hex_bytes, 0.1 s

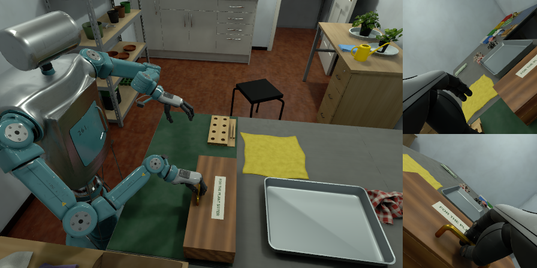R -4 819 597, 34 94 -4, 93 -35 -13, 0, tips 14 40 123, 22 52 126, 4 50 124. L -87 667 864, 28 96 -4, -95 28 13, 76, tips 15 -2 124, 21 -92 126, 4 -92 125. Base. Camera 927, 0 66 75, 100 0 0

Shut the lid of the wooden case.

800800800800800800F708007D98007FF8388008008367FF80080080080080080035A800800800800800800800800800800800800
